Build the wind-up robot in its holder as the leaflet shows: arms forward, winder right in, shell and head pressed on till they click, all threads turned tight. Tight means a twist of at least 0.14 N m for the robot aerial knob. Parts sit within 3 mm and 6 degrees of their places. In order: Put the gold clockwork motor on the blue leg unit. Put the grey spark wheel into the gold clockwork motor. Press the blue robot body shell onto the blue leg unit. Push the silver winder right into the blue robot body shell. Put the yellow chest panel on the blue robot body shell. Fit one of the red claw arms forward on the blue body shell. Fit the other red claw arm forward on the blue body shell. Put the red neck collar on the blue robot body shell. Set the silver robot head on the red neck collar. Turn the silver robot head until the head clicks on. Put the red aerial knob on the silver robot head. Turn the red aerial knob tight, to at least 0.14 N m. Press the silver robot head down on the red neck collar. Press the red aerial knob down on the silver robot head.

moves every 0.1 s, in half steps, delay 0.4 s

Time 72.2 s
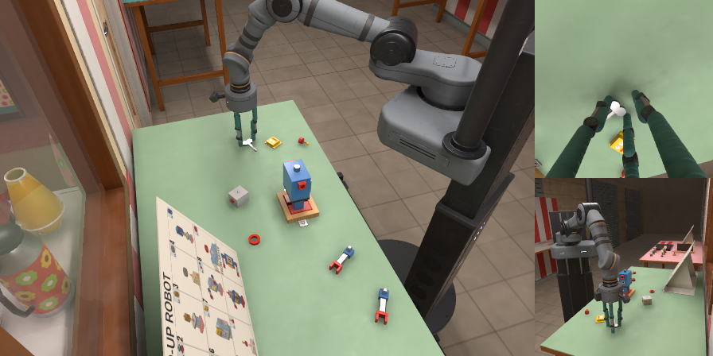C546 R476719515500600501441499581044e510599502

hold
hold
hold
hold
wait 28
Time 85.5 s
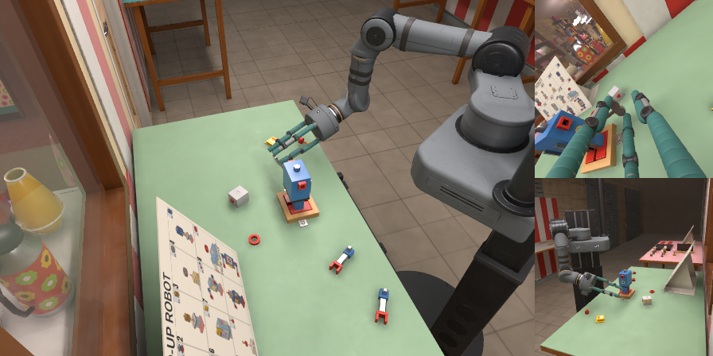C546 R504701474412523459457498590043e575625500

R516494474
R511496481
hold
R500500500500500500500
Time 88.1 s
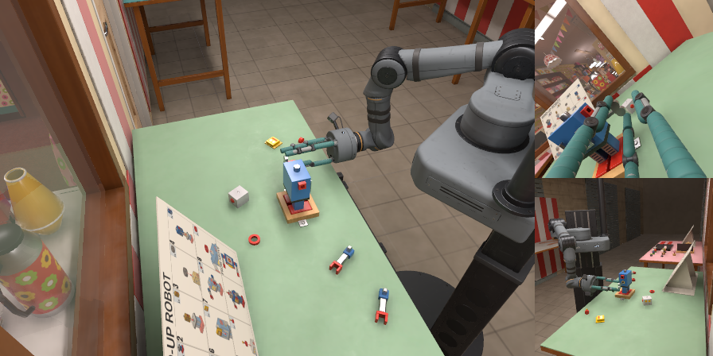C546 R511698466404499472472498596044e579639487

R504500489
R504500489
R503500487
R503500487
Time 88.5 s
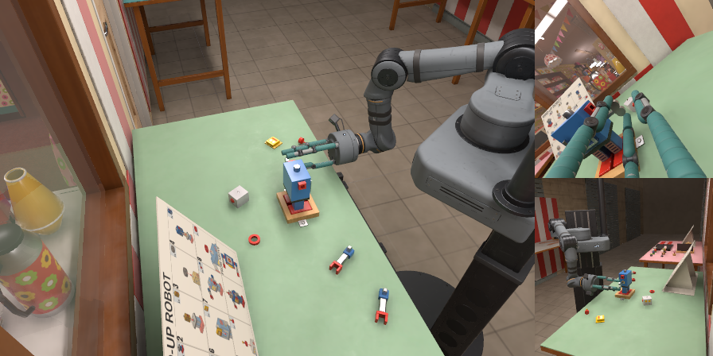C546 R512698464404499472472498596044e579639485

R502500490
R504500489
hold
hold
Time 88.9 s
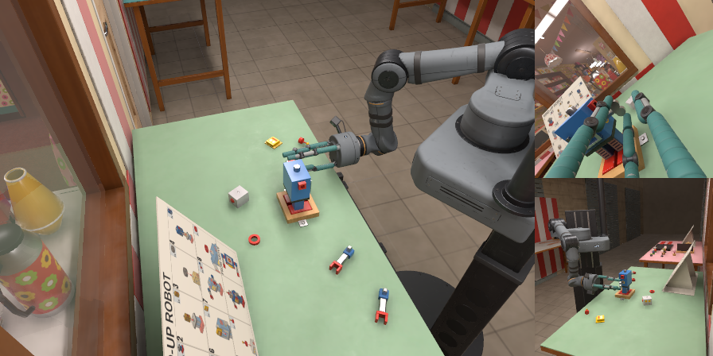C546 R512698461404499472473498596044e579640482

hold
hold
hold
hold
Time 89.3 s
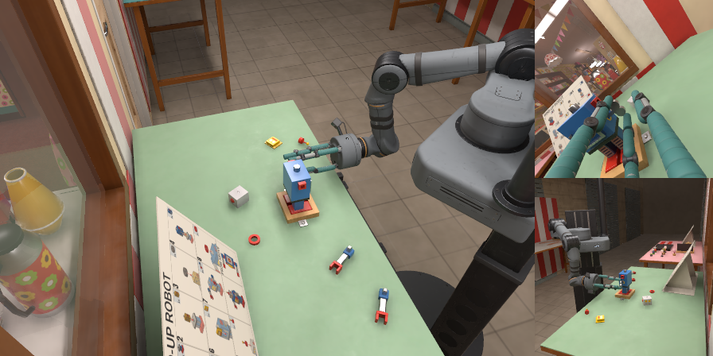C546 R513698459404499473473498596044e579640481

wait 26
R501500497
R503500492
R504500489
R502500490
R502500490
hold
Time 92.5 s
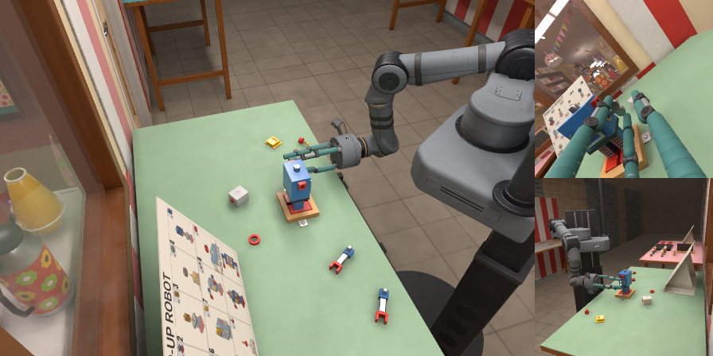C546 R513698459404499472472498596044e579640481

R501500497
R501500497
hold
hold
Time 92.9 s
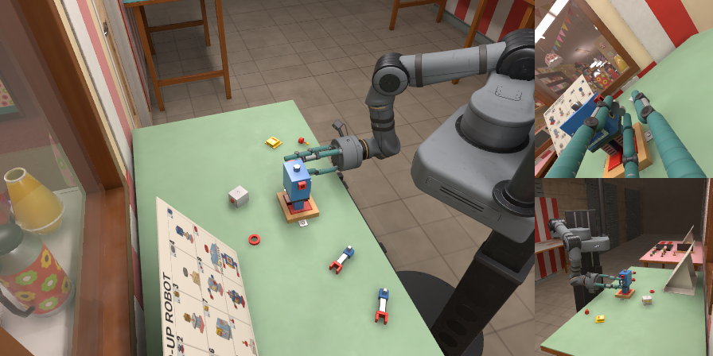C546 R513698457404499473473498596044e578640479

hold
hold
hold
hold
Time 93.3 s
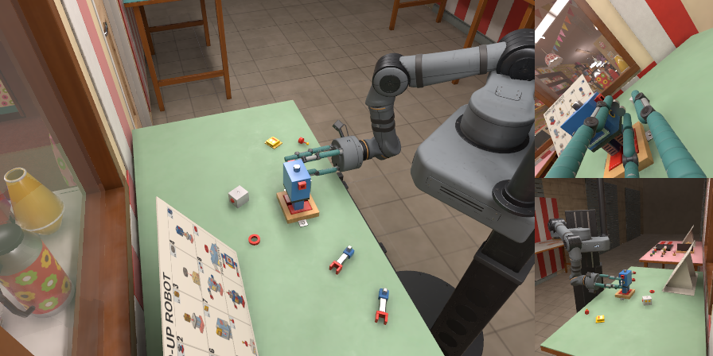C546 R514698457404499473473498596044e578640479

hold
hold
hold
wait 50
R499500498502500499510
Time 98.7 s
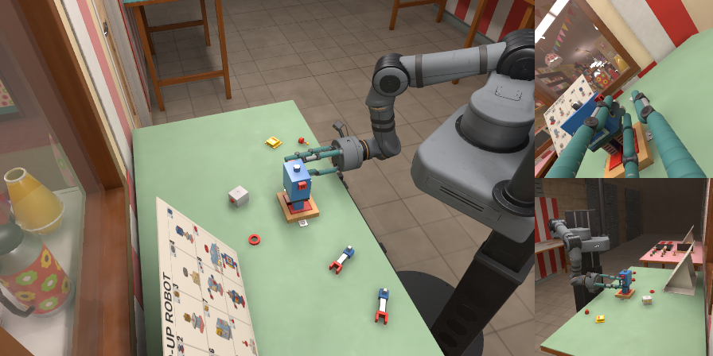C546 R514698457404499473473498596044e578640479

R499500498502500499507
hold
R502500499
R506500504
R520500508
R527502522504496498500
R524504544515490486500
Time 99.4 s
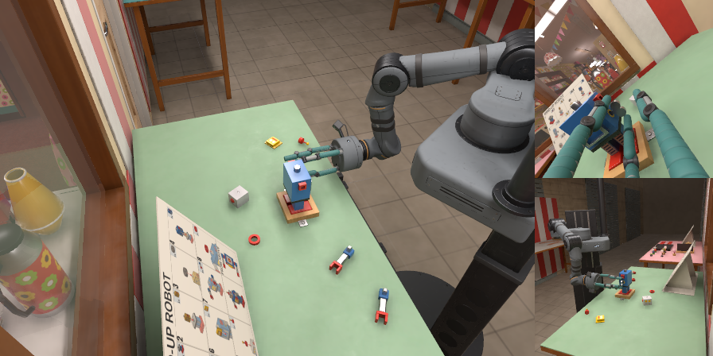C546 R513698457404500473473497596051e578640478

R512504563526484476500
R499504568529478469500
R490506564534476465506
R485506559536476461500
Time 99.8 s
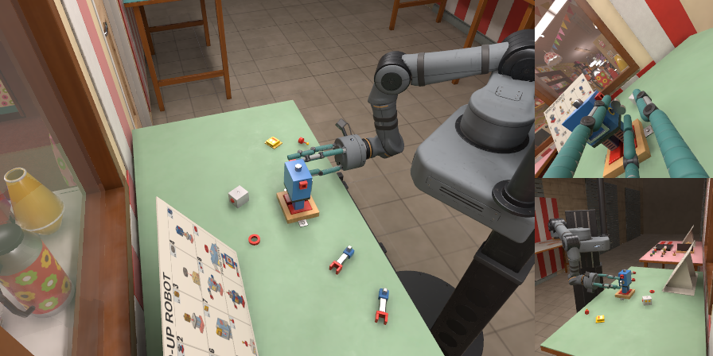C546 R518698460404502471470496595051e582636487

R484504557538474460500e490386521
R484504557540474459500
R482504558540476459500
R481504555540476459500
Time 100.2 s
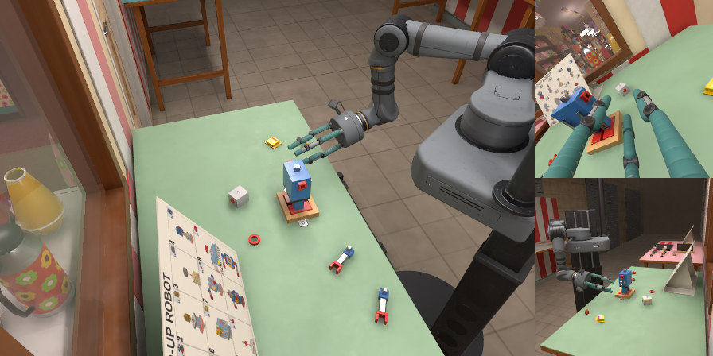C546 R517699474414531460453483587054e581614503

R478504554541476461500
R479504551539476462500
R480504548536478466500
R481504541532480470500
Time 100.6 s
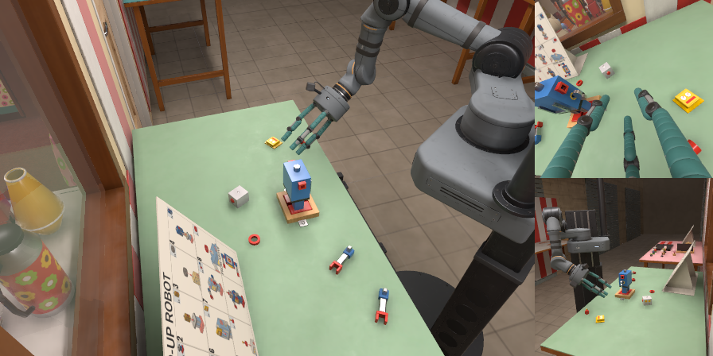C546 R514701486437566459432477569057e575594503

R481504539528482472500
R482506536528484472500
R485508537527484473500
R484510539528482472500
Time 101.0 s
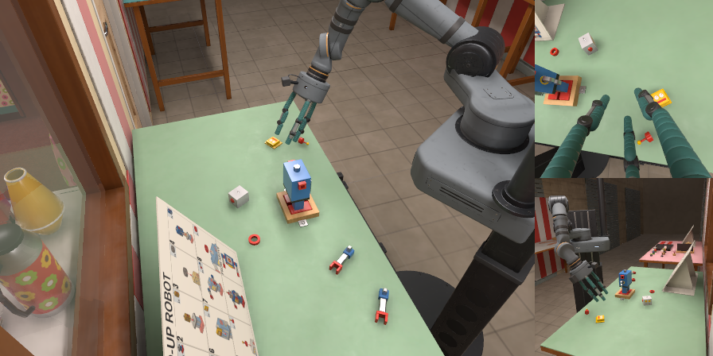C546 R511702497463589471415481550057e562585499

R484514544527482473500
R483520542524486477500
R489528535518490482500
R493532522511494490500
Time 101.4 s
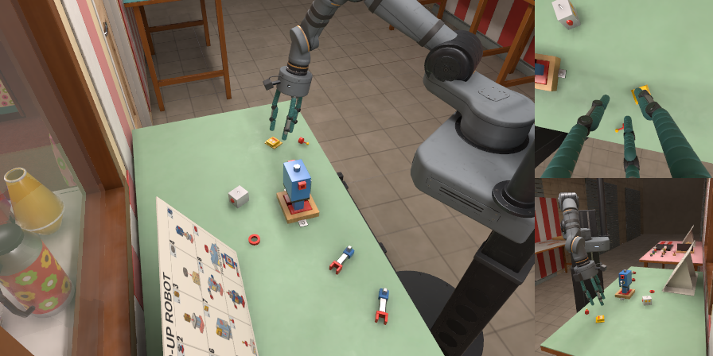C546 R508703506485598486407490536057e549586493

R498530510
R499516503
hold
hold
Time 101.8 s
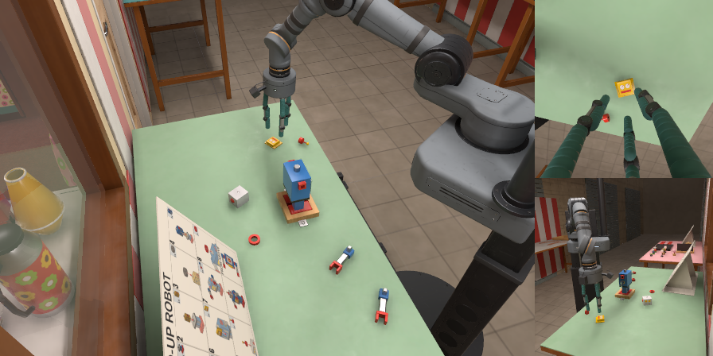C546 R505707514499600499403499526057e542592491

hold
R502508499
R502516499498502501500
R500526500
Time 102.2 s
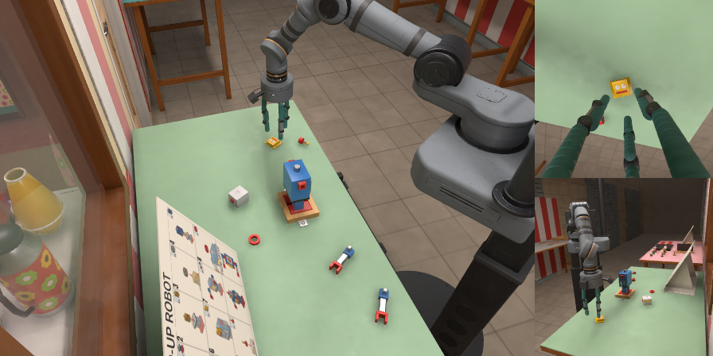C546 R504710515501600501403500525057e540596491

R500530500
R499524498
R500514500
hold
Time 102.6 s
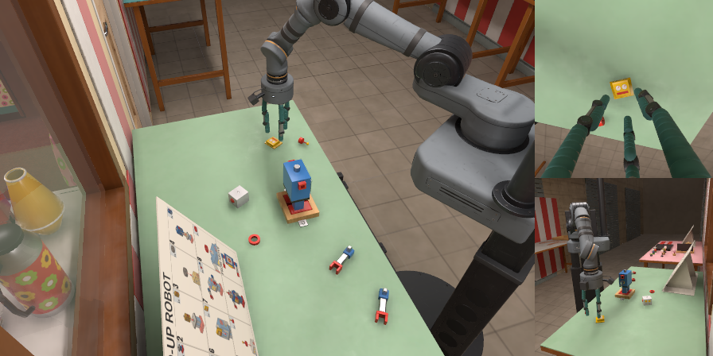C546 R504713515500600501403500526057e540598492

hold
R500500500500500500460
R500500500500500500460
R500500500500500500460
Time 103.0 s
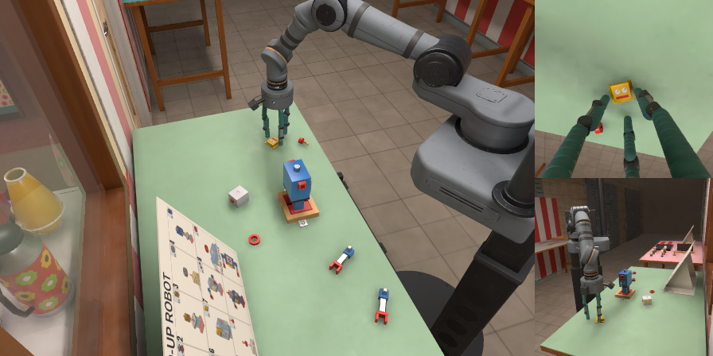C546 R504717515500600500403500526057e539601492

R500500500500500500460
R500500500500500500460
R500500500500500500490
R500500500500500500490
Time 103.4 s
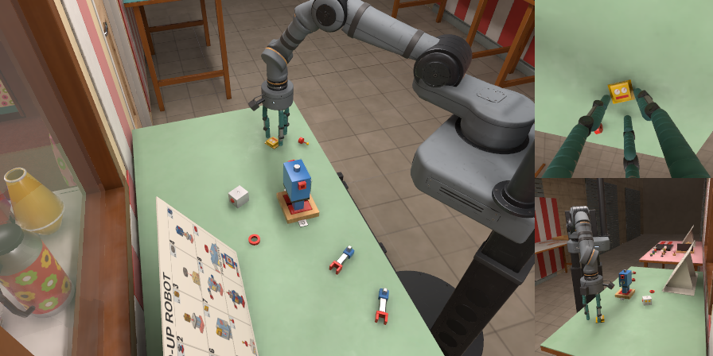C546 R504717515500600500403500526051e539601492

R500500500500500500490
hold
hold
hold
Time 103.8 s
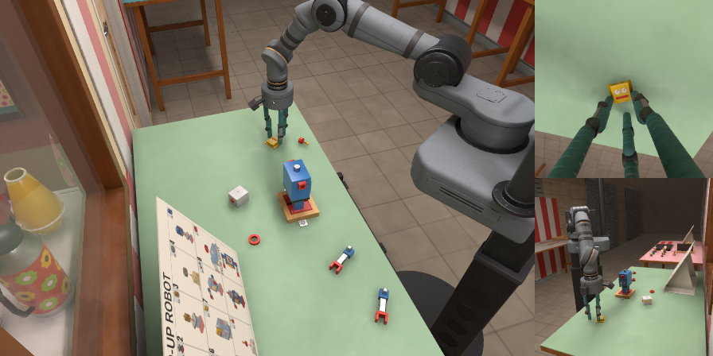C546 R504717515500600500403500526040e539601492

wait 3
Re490494494
hold
Re487496488
R498500501
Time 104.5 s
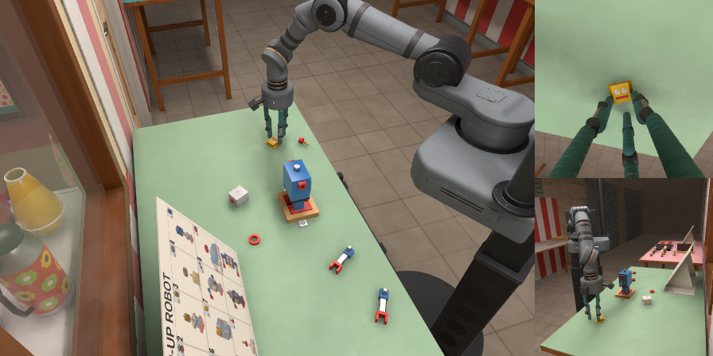C546 R504717515500600500403500526040e539601492

Re488502486
hold
Re494504483
hold
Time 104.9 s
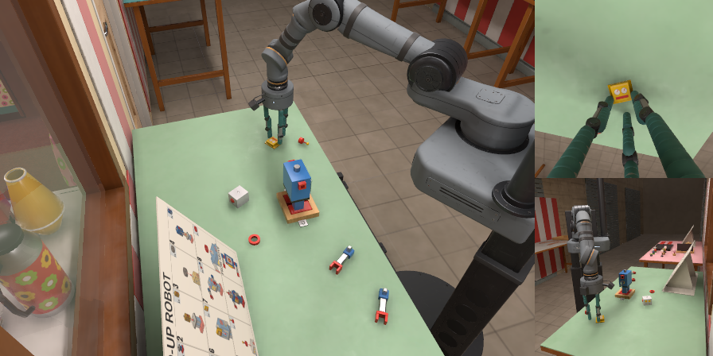C546 R504717515500600500403500526040e537600490

R500494500e500500482
R503476496e503482483
R508458485498502505500e512456489
R519450466490504516500e532434493
